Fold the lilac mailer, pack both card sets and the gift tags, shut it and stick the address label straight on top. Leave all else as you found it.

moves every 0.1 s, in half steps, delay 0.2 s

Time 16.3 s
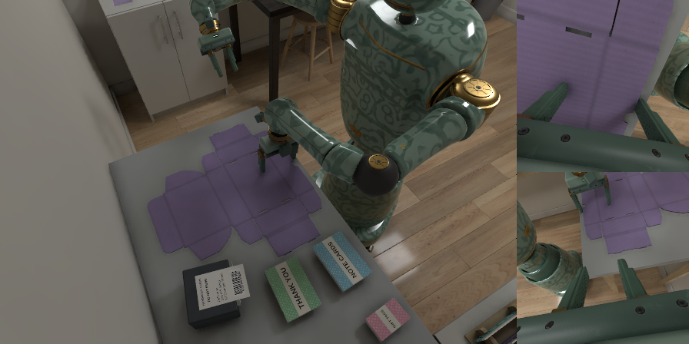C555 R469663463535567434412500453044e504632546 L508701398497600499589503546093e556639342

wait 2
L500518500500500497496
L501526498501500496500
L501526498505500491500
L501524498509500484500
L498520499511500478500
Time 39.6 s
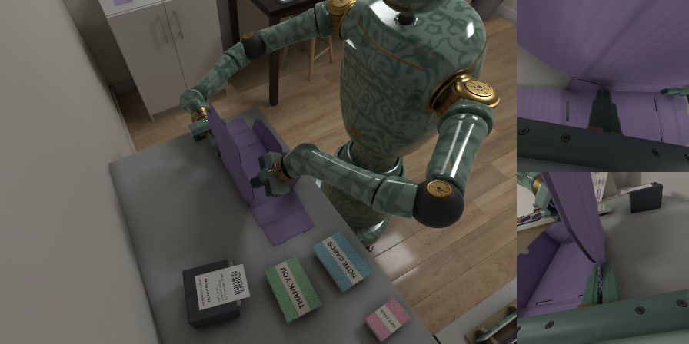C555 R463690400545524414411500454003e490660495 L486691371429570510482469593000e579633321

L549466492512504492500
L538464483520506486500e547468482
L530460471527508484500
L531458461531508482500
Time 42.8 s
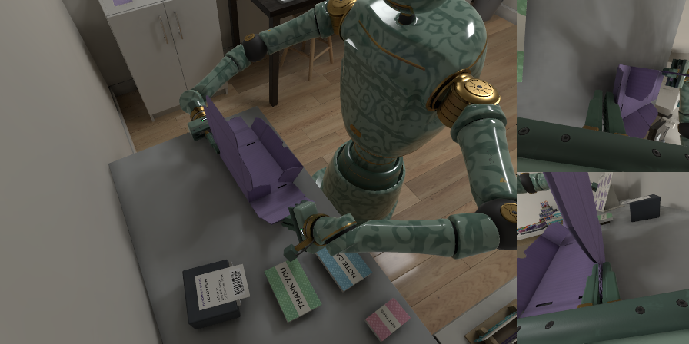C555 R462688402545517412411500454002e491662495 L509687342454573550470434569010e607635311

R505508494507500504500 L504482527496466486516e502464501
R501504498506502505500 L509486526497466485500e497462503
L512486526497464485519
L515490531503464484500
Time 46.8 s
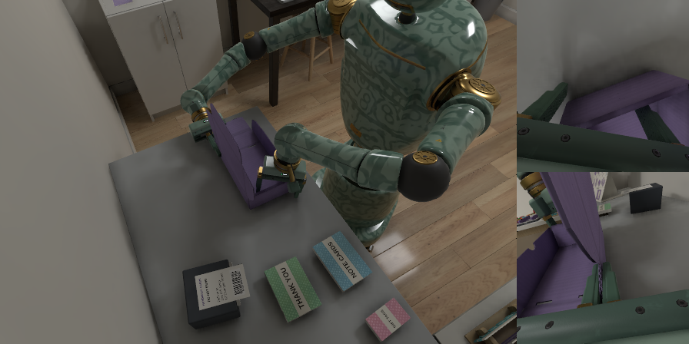C555 R463690400544524414411500454002e491660495 L506697367483598491402485515101e570621329

L481496476477552509489e504478501
L480496480475552510500
L479494485474552509480
L475492492472552508500
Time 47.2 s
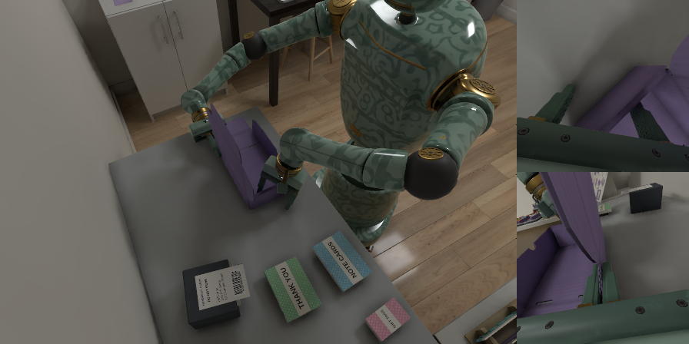C555 R464690400544524414411500454002e491660495 L503697363473595485415484550082e572618328

L475492495471548507476
L476492503472542508500
L483494504475532508485
L489494507482518509500
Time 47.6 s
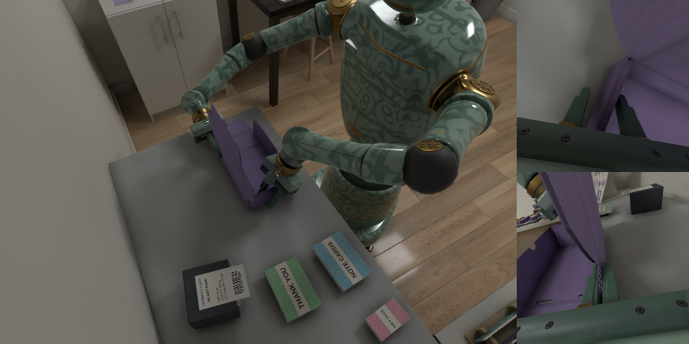C555 R464690399544524414411500454003e491661495 L498696362460590480441492580040e571615330

L495498503489506507500
L499496502
L500494500499500502475
hold
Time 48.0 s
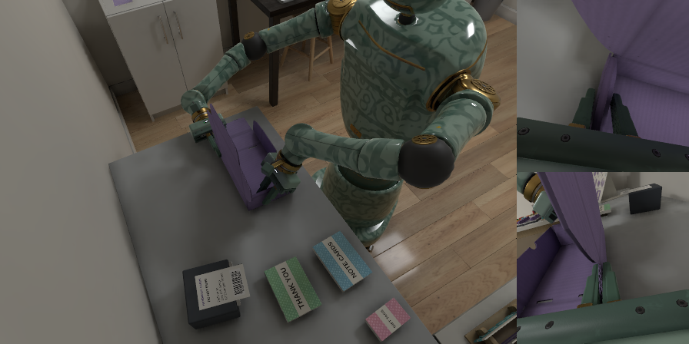C555 R464690400544524413411500455003e491661496 L495695363452584476455500589025e569614332

hold
hold
hold
L499506502500496500497
L499514502
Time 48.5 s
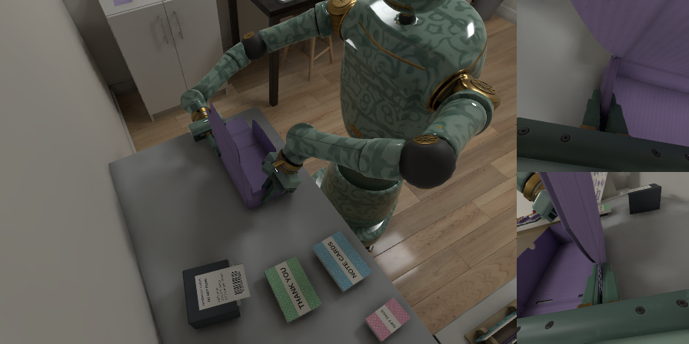C555 R463690400544524413411500455002e491661496 L495694362451584476456500590009e570613331

L497520500
L498526499500496500508
L498534499
L500526500500498500508e489510507
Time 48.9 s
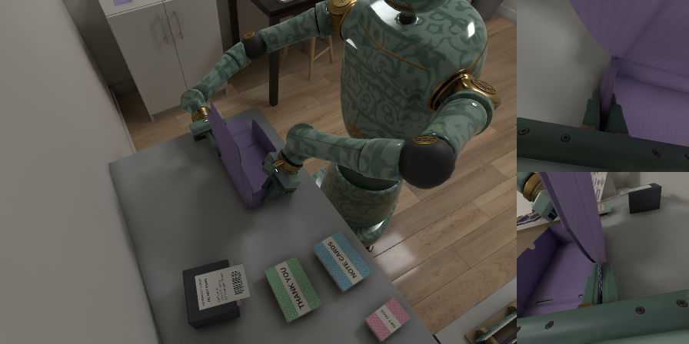C555 R463690400544524413411499455002e491660496 L495695363451584476456500590010e569614332

L500520500
hold
hold
R500500500500500500500
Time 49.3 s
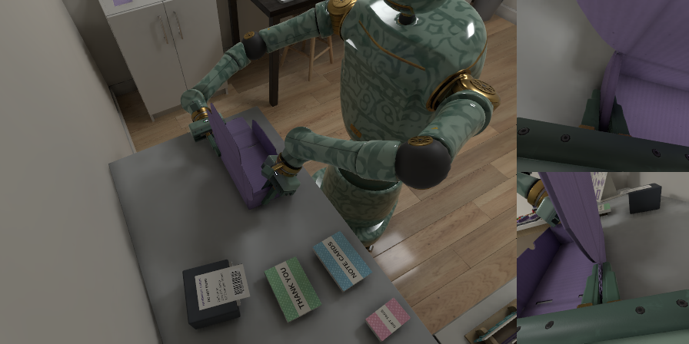C555 R463690400544524413411500455002e490661496 L495698363453585476455500589010e568615332

hold
hold
hold
R500500500500498500519 L498508499499500502490
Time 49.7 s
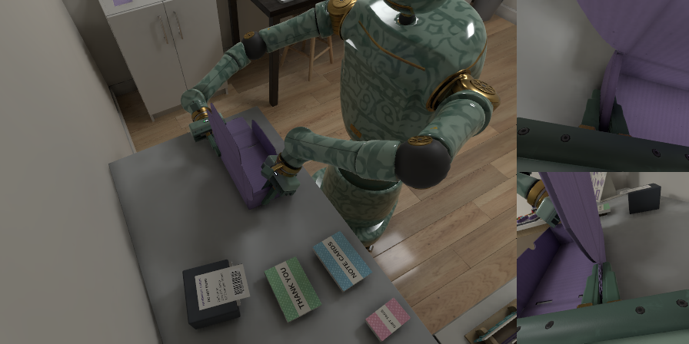C555 R463690400543524413411500455002e490661496 L495698363453585476455500589010e568615332

R499500502 L499502502500500500500
R493494518500496500500 L499500502
R483490538
R468484565
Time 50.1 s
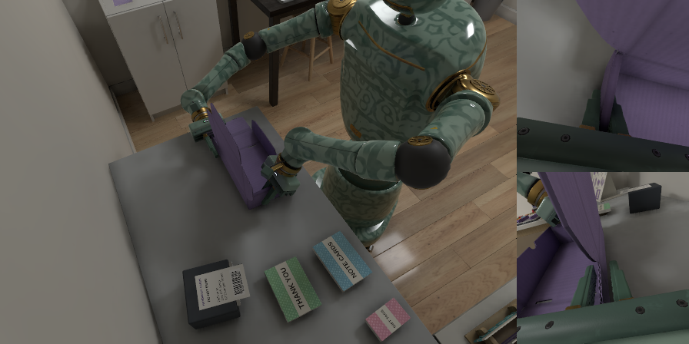C555 R463690400544524413411500455021e490661496 L495698363453585477456500590010e568615332

R461480577
R463480568501502498500
R470484551504504495497
R479490527508506491500
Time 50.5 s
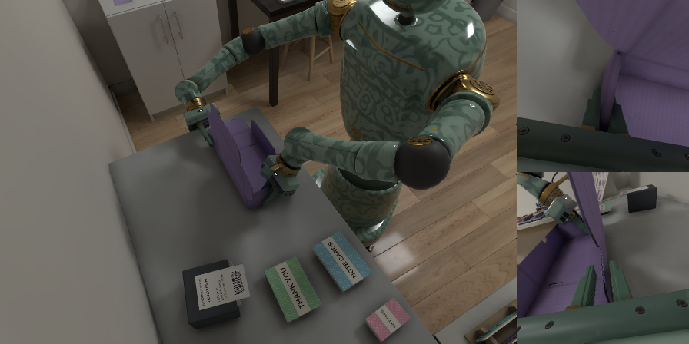C555 R457687412545524414411500454021e490658501 L495698363453585477456500590009e568615332

R484494513513512485500
R483496504521520476495
R479496503529528467490
R475496502532532462500
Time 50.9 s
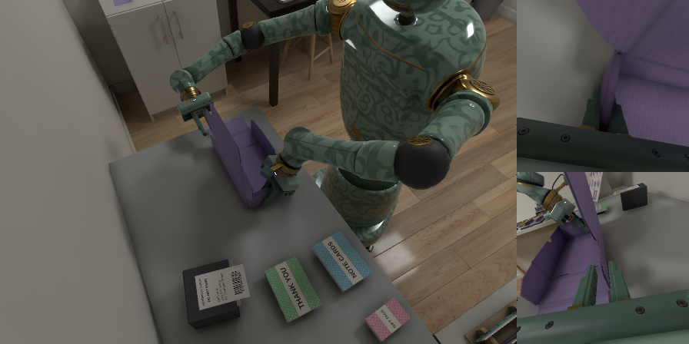C555 R452685419542526413409508459018e489656504 L495698363453585477455500590009e568615332

R473496501532532462500
R473496501532532462500
R475496502531530463493
R480496502525524471500
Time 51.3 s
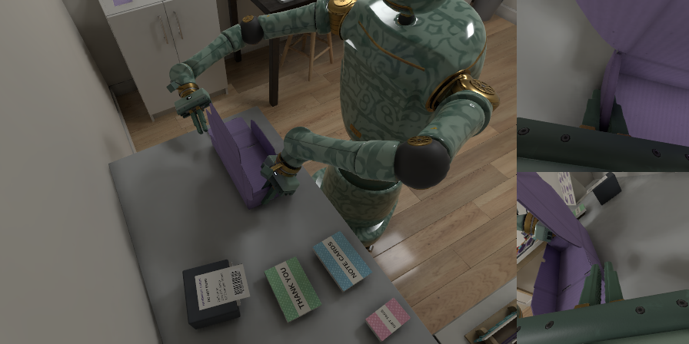C555 R447684420531535412409538483007e489652508 L495698363453585477455500590009e568615332

R487498502517516480500
R494500500509508489500
hold
hold
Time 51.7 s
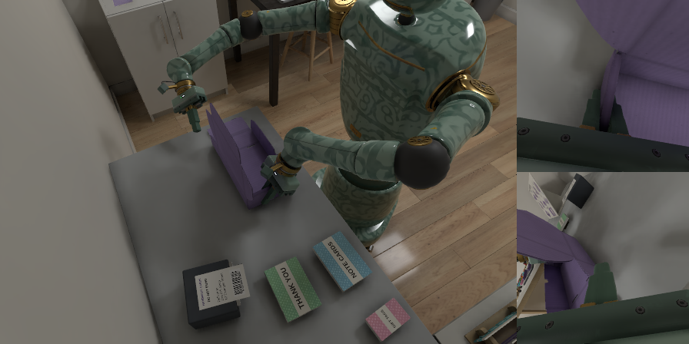C555 R443684420525544414418557505000e488648508 L495698363453585477455500590009e568615332

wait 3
R502498501
hold
R502498501
hold
hold
R505504494505506494500
R510508488510512488500e499488504
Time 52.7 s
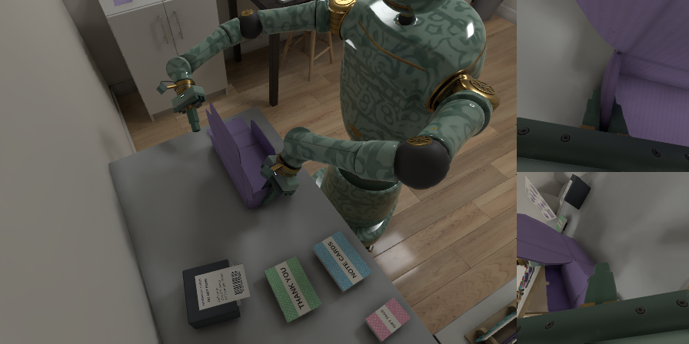C555 R443684420525545414420559508000e488647507 L495698363453585477455500590009e568615332

R517512477517518480500
R520516470522524474500
R523522467526526470500
R523522467527528468500
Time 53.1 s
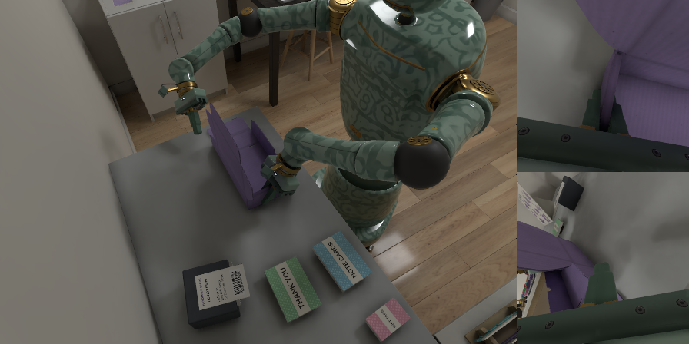C555 R444685417522549416426564518000e488646508 L495698363453585477455500590009e568615332

R522518468525526471500
R521514478521522476500
R530508505512512486500
R539502531
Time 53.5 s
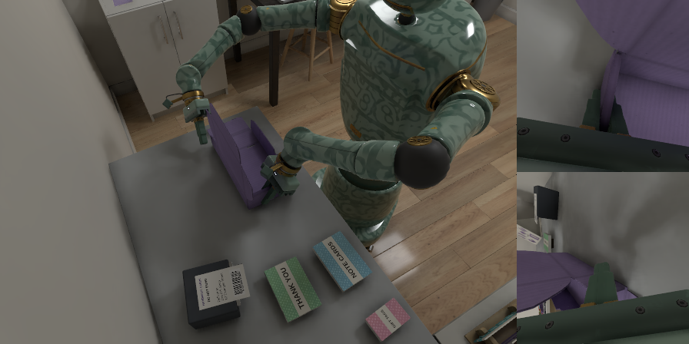C555 R449690410519559422447573543000e487642505 L495698363453585477455500589009e568615332

R551498538500500506500
R556498527500500513500
R559498508502502520500
R558500494503504524500
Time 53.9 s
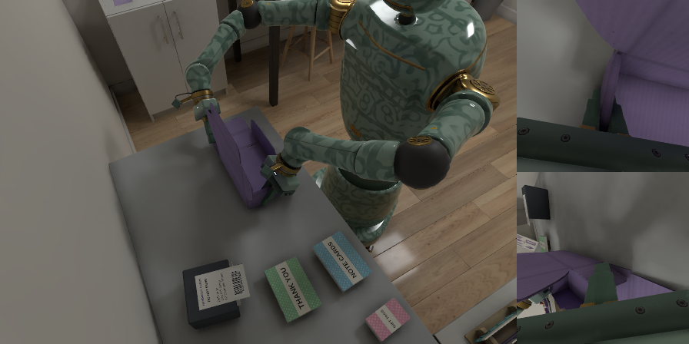C555 R455691413518562424454574549000e488640513 L495698363453585477456500590009e568615332

R554500480504506529500e500442500
R546500471505508531500e495416469
R533496468505510528500e494412448
R522498471507508522500e496440449
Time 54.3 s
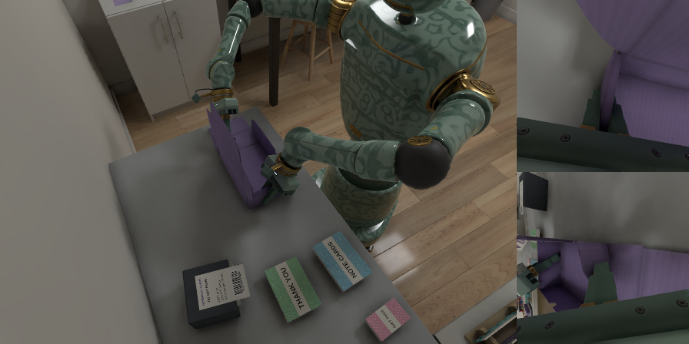C555 R468692413503566425443563553000e489632518 L495698363453585477456500590009e568615332

R515500473507508519500e496480465 L498500499
R507500467507510519500e492520472
R495498454509514523500e489530457
R487498447512516526500e489524438
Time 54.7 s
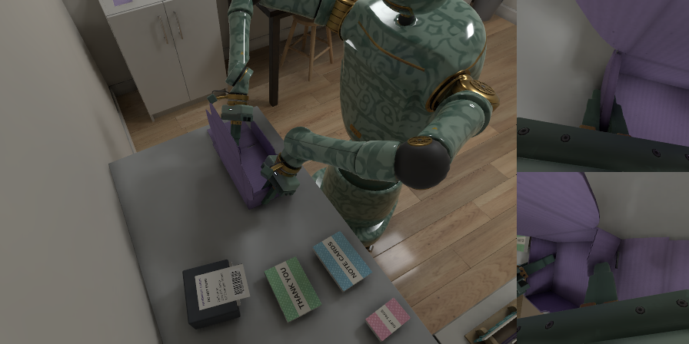C555 R473691408489568428436551558000e488620509 L495698363453585477455500589009e568615332

R480496449510516522500e493510434
R480496462505512515500e497502448
R487498478
R500496500
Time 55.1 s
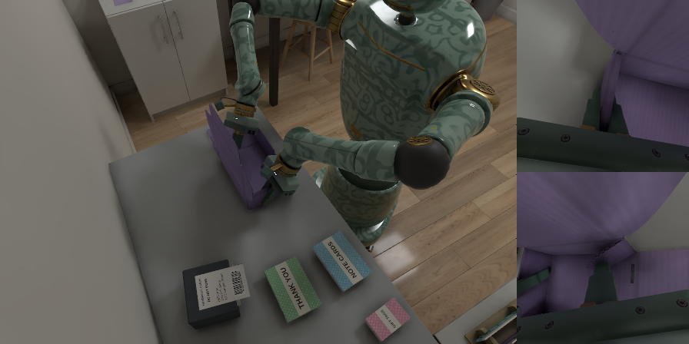C555 R471691398469570436436534569000e486624499 L495698363454585477455500589009e568615332

R518490518
R532480533
R543474545501500496500
R547468559500496487500e511468564
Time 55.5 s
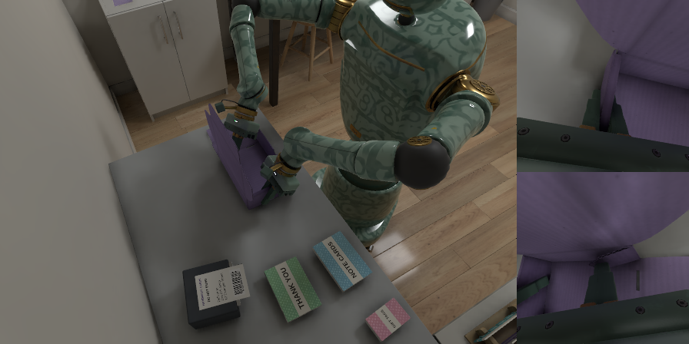C555 R471690396465570437436531570000e486624497 L495698363454585477455500589009e568615332

R540464573501492472500e520458585
R533462581501490462500e527458594
R529464580499488457500e530478594
R536470575498488459500e531498590 Le501500498
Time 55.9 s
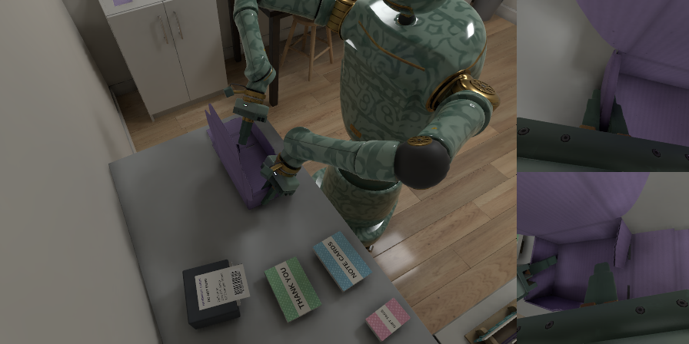C555 R480684408474573437438537569000e489618510 L495698363453585477455500589009e568615332

R544484572494490464500e531518587
R549498566493492471500
R549508557495494478500
R542516543496496483500
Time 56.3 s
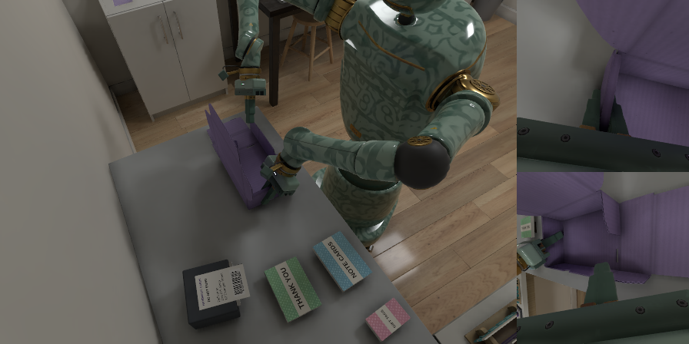C555 R487679424499575434446555563000e495617528 L495698363453585477455500589009e568615332

R530526526498496487500
R517536511
R507544498
R497542492
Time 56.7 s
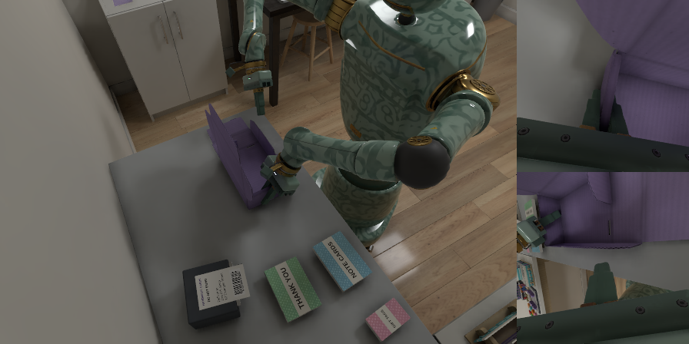C555 R495681432509572432451563560000e500623539 L495698363453585477455500589009e568615332

R484532491501500498500
R468518491504502498500
R456508486508502499500
R450502478510502501500e478484452
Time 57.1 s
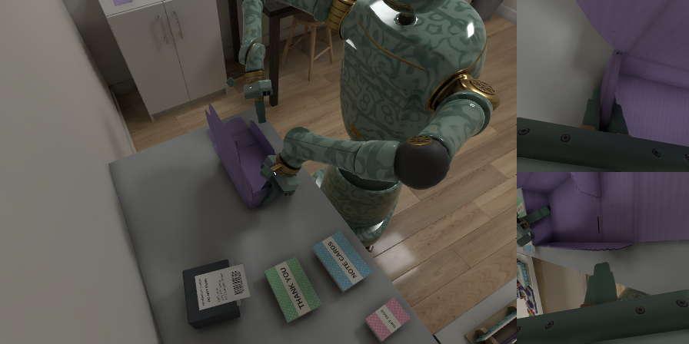C555 R495690432512572432452564560000e498626536 L495698363454586477455500589009e568615332

R452500464514504502500e474476441
R462500452519504503500e471470423
R476500442524504502500
R492500441524506502500
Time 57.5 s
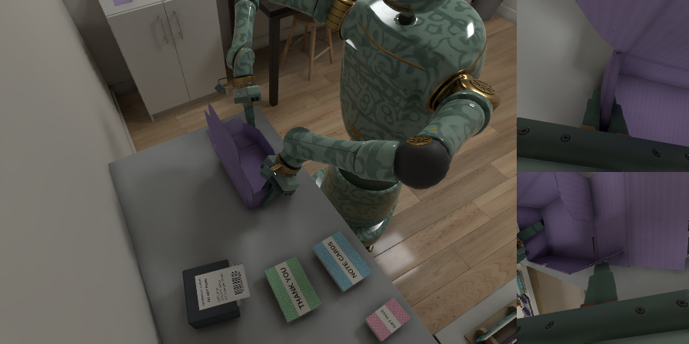C555 R485691427511577437453560565000e493624528 L495698363454585476454500589009e568615332

R511498441524506502500
R530500447524504502500
R545500454523502501500
R554500467520502501500
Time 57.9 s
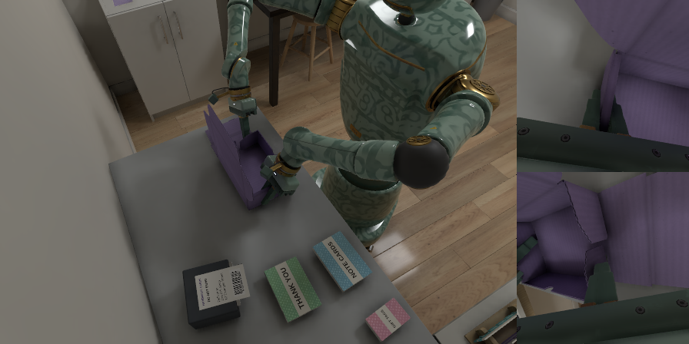C555 R482691417509586449455549574000e489617508 L495698363454586476454500589009e568615332

R554498483514502502500
R544498495510502501500
R524500499
hold
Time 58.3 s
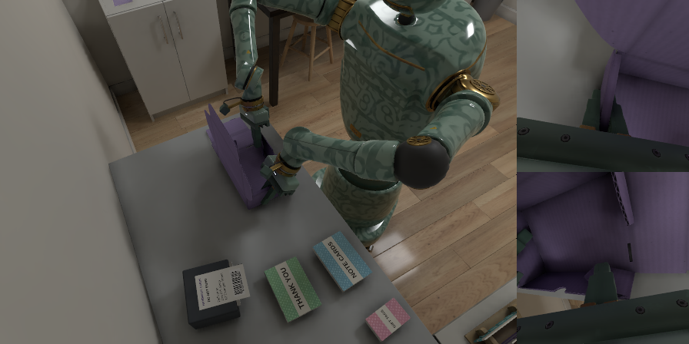C555 R493691408507593464456535583000e490610493 L495698363453585477455500589009e568615332

hold
R484492497
R464484496
R444476497497498497500
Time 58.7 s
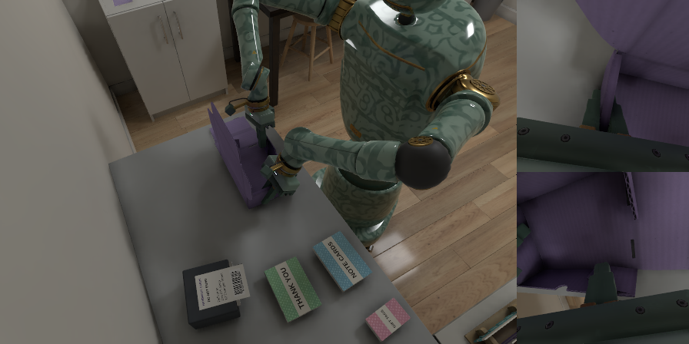C555 R495691408507594466456533584000e490609491 L495698363453586478457500591009e568615332

R438470502494498498500
R441460510486498498500
R451454521479498497500
R455456535474498496500
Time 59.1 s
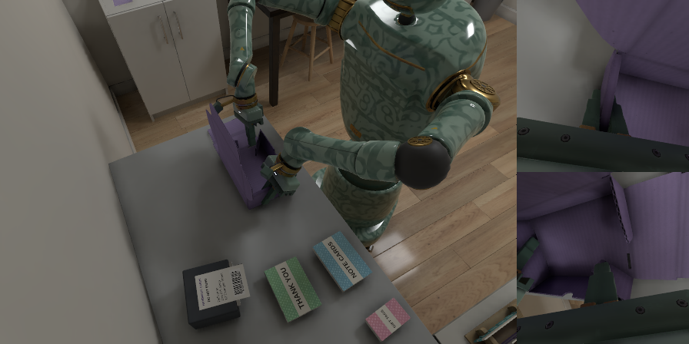C555 R486687408508593464456535582000e489611494 L495698363454586477456500590009e568615332

R455462543474496496500
R455476556477496496500
R456490567481498497500
R451498582481498497500 L498500499502498504500
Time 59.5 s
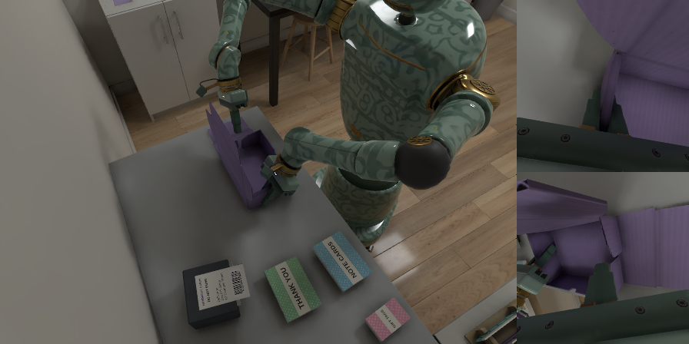C555 R476678414511586450455550574000e489615509 L495698363454586477456500590009e568615332

R448502589481498497500e522532576 L500500497505498507500
R447506587484498497500 L500498497509500508500
R455510577488498498500 L500498497511500509500
R460524568491498498500 L500498497513500509500
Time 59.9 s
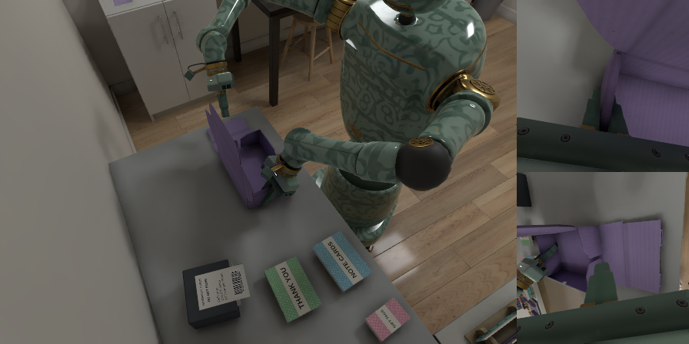C555 R465677430514577438455560566000e493622526 L495698363453585478455498589009e569616331

R464536558 L501498498512500508500
R472540542 L501498498510500506500
R484540525 L501498498507500504500
R496542507500500500500
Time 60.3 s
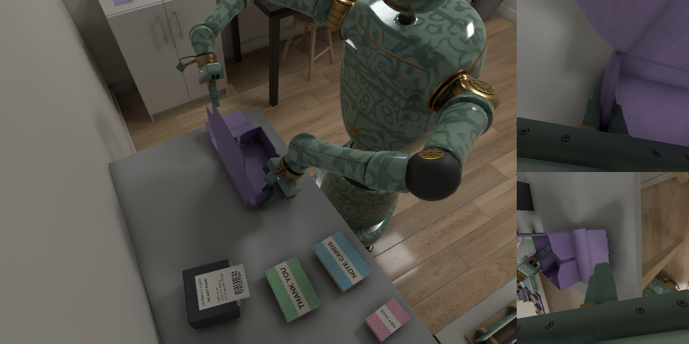C555 R457682445515573433455565561000e496628533 L495698362449585486455488589009e573618327

R505540491 L502498501502500501500
R511534478
R516524469
R522510461
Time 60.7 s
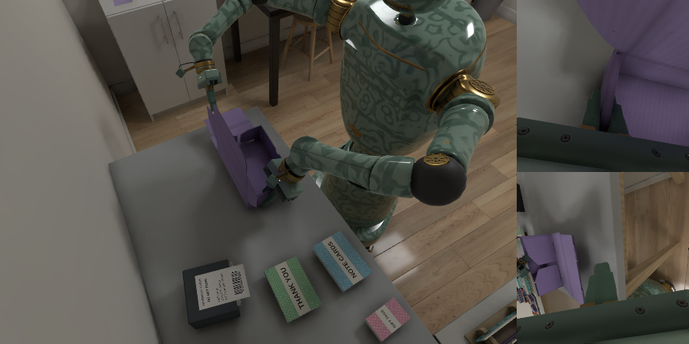C555 R455690447516573433455565561000e495632533 L495698362447584488456484588009e575619326

R525496455499500502500
R521482457499500504500
R515472460499500504510
R512456461498500509506e495468485 L500498500496500499500
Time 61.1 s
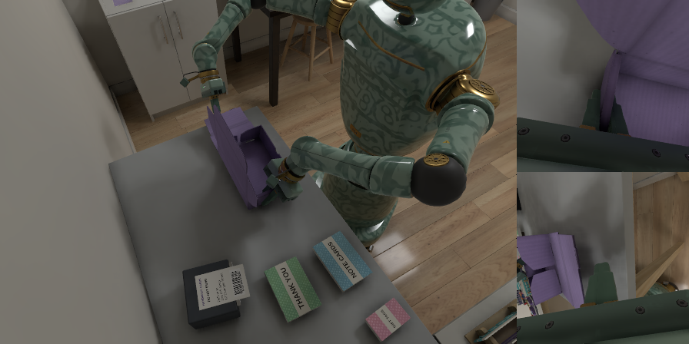C555 R458693440516573433455565561000e494633530 L495698362447584488456484588009e575619326

R515450458500502513520e496462486 L498498506491502498500
R511454459507504519500 L496500507490502497500
R510464464513506524540 L498502509487502494500
R509472465518510528527 L497502510490502497500
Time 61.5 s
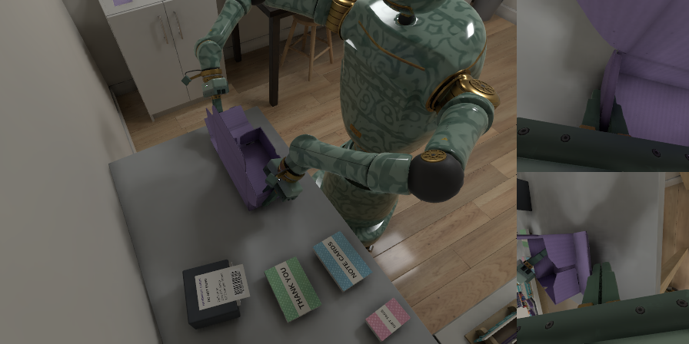C555 R461685432511573433452563561002e493627527 L496698361449585484455489588009e573618327

R506476468520512532532 L498502509494502498500
R508480470520512532500 L499502504
R512484471522514532513e499450446 L500502500497500500500
R516486469522516529500e497462442
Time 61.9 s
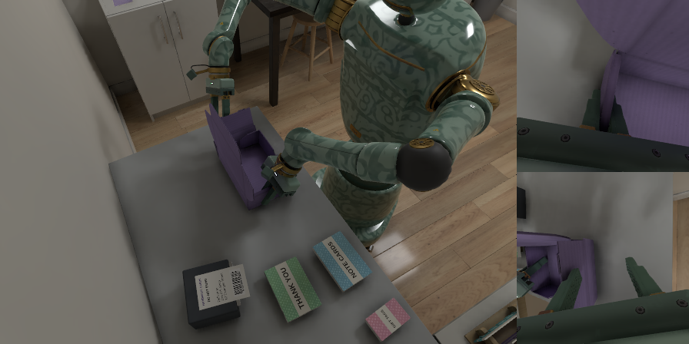C555 R462679425493581442446546571074e492616521 L495698363453585477455499589009e569616331

R519490466522516527500e496468434
R522498461520516525500
R525510458519516524500
R524524463519514518500
